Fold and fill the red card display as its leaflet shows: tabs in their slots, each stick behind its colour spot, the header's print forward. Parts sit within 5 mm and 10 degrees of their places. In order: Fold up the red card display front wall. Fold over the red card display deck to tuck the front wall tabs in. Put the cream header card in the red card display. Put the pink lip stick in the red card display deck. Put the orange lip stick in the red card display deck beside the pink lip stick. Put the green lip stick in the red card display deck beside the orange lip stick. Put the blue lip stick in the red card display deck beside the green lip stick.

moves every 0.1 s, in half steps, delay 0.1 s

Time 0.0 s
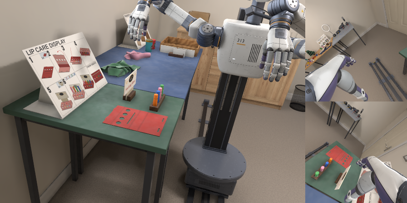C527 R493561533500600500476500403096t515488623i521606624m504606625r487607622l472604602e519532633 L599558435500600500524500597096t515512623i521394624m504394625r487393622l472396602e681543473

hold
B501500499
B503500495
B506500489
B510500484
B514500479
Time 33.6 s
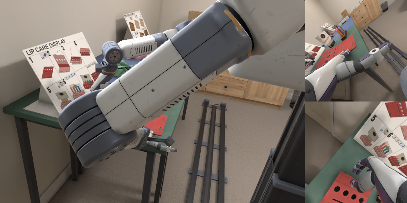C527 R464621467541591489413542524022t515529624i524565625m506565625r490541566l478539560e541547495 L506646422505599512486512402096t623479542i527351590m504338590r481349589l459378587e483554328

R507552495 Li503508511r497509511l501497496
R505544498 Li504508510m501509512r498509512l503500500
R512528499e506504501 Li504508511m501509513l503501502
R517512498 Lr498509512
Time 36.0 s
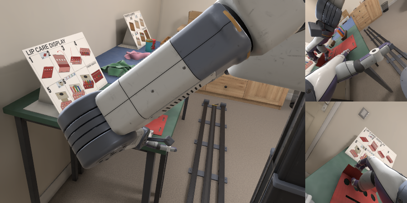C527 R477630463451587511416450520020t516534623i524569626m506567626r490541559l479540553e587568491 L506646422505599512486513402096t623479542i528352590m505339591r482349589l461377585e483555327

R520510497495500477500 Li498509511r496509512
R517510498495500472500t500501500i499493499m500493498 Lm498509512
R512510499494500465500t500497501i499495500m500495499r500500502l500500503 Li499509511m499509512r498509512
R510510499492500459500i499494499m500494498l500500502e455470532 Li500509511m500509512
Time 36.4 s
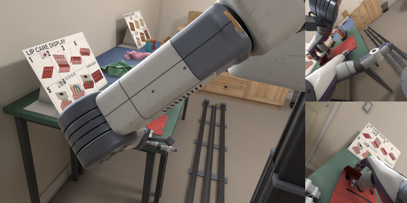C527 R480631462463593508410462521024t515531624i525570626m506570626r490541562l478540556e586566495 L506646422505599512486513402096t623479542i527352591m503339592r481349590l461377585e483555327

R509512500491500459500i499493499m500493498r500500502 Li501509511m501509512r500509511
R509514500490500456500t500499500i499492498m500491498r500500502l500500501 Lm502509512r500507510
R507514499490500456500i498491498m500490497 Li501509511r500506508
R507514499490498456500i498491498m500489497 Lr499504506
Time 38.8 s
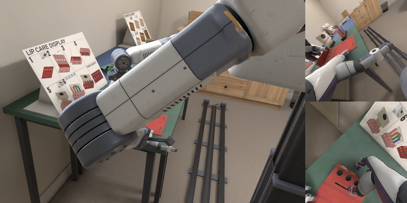C527 R477629471549586489416550519060t515509625i524585626m506584625r490540566l479539559e548550498 L507646422505599512486512402096t623479542i525351590m503339591r480349589l461377585e483555328

Li502509511m502509512r502509512
Li503509511m503509512r503509512
R502504501 Li503509511m503509512r503509511
R511506497
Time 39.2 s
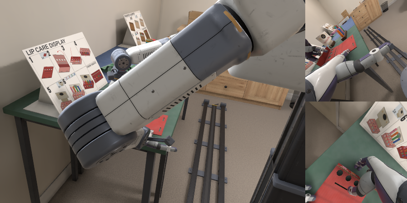C527 R477629471549586489416550519060t515509625i524585626m506584625r490540566l479539559e548550498 L506646422505599512486513402096t623479542i528352591m505339592r482349590l461377585e483555327

R521506495 Lm501509512r501509512
R522504496 Li498509511m499509512r499509512
R522500496 Li496509511m497509513r497510512
R522494496 Li495509510m495509512r495509512
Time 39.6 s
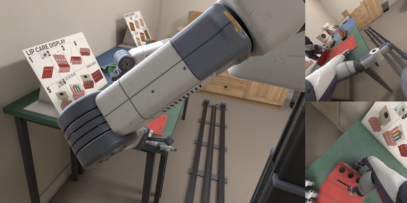C527 R480629470549587489416550520060t515509625i524585626m506584625r490540566l479539559e551550500 L506646422505599512487513402096t623479542i529352591m506339592r484349590l461377585e483555327

R523484499500494500500 Li494509510m494509512r494510512
R530468500500480500500i500499500
R537456499498466499500r500500501 Li497509510r497510512
R539454499498460499500i500497500 Li500509510m499509512r500509512
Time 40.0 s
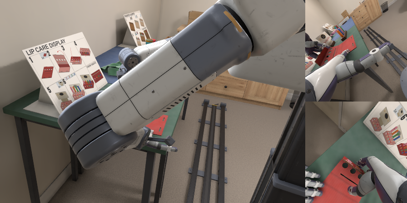C527 R486626469549587492414549515062t515509625i524587625m506585625r490540565l479539559e556549503 L507646422505599512486513402096t623479542i525352591m502339592r479349590l461377585e483555327

R538462498499460497500i500496500 Li502509510m502509512r503509512
R535466498499460497500e517472527 Li505507509m504509512r505509512
R535468498498460499500i500496500e518470526 Li505506508m505509512r505508511
R534470500498462499500i500496500 Li504505507m504509512r504508510
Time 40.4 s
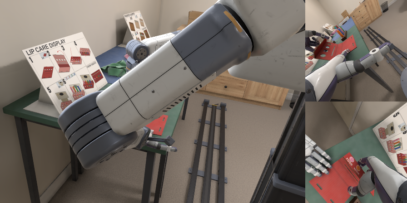C527 R494617469550587506414550491061t515509625i524586625m506585625r490540566l479539559e560544509 L506646422504599512486513402096t623479542i528352591m505340592r482350591l461377585e483555327

R538474498500466500500i500495500 Li501507509m501509512r501508510
R542480493504472500500 Li497509511m497509513r497507509
R546484491508480502500 Li494509510m494509512r494505507
R547490489512490504500 Li492509510m492509512r492504505
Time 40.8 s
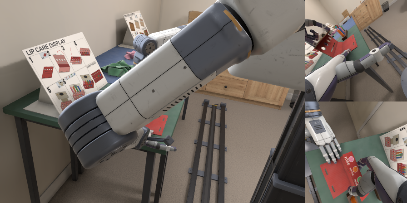C527 R502611468546587518418549471060t515509625i523584625m506585625r490540566l479539559e565540514 L506646422505599512487513402096t623479542i530352591m507340592r485350591l461377585e483555327

R542498489513498505500 Li492509510m492509512r491504504
R530510491516500504500 Lm493509512
R518518492517500507500 Li497509510m497509512r497503504
R511522492515502510500 Li501509510m501509512r501502504
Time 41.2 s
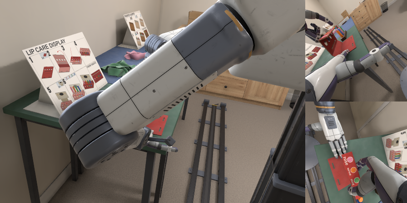C527 R510610467542586528417549473059t515509625i523582625m506585625r490540566l479539559e569539515 L507646422505599512486513402096t623479542i523352590m500339592r478350590l461377585e483555327

R511524492514502512500i501500500 Li505509511m505509513r505502503
R512524495513502514500i501503500 Li508508510m508509513r508504506
R518524496513504514500i501505500 Li509507509m508509512r508508511
R523522495514506517500i501508500 Li506508510m506509512
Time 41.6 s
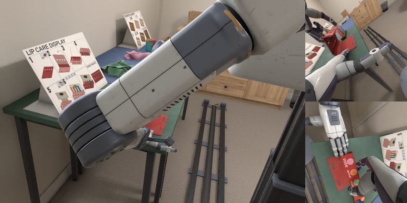C527 R512613465534587536413544479057t515509625i523577625m506585625r490540566l479539559e571542513 L506646422505599511486512402096t623479542i528351589m505338590r483348587l461377585e483555328

R528522490518510521500i501509501 Li502509511m502509512r501509512
R532522488522514523500i501510501m501497501 Li496508511m496508512r496509512
R531524485523520521500i502510500 Li492508511m491509513r491510512
R526524485521526516500i502509499m501493500 Li489508510m489509512r491510512
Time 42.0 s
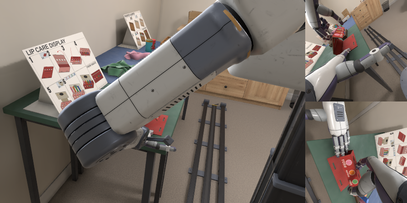C527 R517616463524586545406532489061t515509625i523581626m506589625r490540566l479539559e575547511 L506646422505599511488512402096t623479542i531351589m509338590r486348588l461377585e483555328

R520524484518530512500i502509499m501491500e488546459 Li489509510m489509512r491510512
R516526484516530509500m501491499 Li492509510m492509512r493510512
R511524488513526505500 Li497509511m497509513r497510512
R507522492i501504500 Li503509511m503509513r503509512
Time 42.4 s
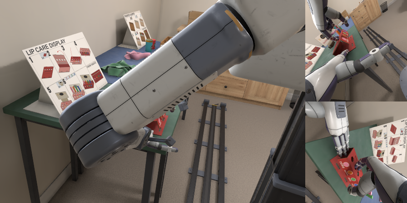C527 R522619460524582552403521511061t515509625i524586625m507584626r490540566l479539559e574556504 L507646422505599512485512402096t623479542i522351589m499339591r477349589l461377585e483555328

R504518497503506499500 Li509509511m508509512r507509512
Ri501500500m500502500 Li509510511m511509512r510509511
Ri501499500m499504500 Li509510511m511509512r510509511
Ri501498500 Lr506509511
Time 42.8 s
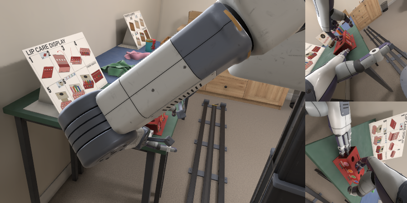C527 R524622459526581553404519519061t515509625i524589625m507580625r490540566l479539559e574559501 L506646422504599512486512402096t623479542i529351589m506338590r483348588l461377585e483555328

Ri500497500m499504501 Li501508510m502509513r501509512
Ri500497500m500504501 Li495507510m495509513r494509512
Ri500497500m500504501 Li490506509m490509513r491510512l499501501
R498504504i500497500m501504501 Li489507509m489509513r491510512l498502502
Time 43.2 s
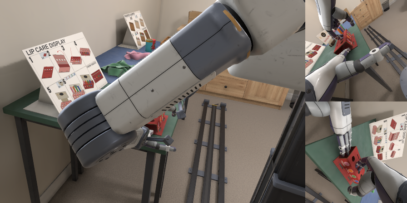C527 R524622459527581553404520519060t515509625i524587625m506583625r490540566l479539559e574559500 L506646422505599511488511401096t623479542i532351588m509337589r486348587l461376584e483555328

R504506502 Li489509511m489509513r491510512
R512508499 Lr493510512l499502502
R512508499i500496500m501503500 Li497509511m496509513r496509512
Rm501503500 Li502509511m501509512r501509512l502501501
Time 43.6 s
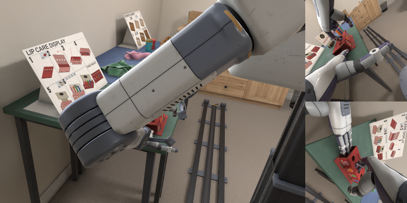C527 R525622458527581553404520519062t515509625i524587625m506584626r490540566l479539559e575560500 L507646422505599511485512402096t623479542i522350588m499338589r477348587l459378585e483555328

Ri499494500 Li507509512m507508513r505509512l503500500
Li509509511m511509513r508509512l504499500
Ri499493501 Li509509511m511509513r508509511l503499499
Li507510511m509509512l501499499
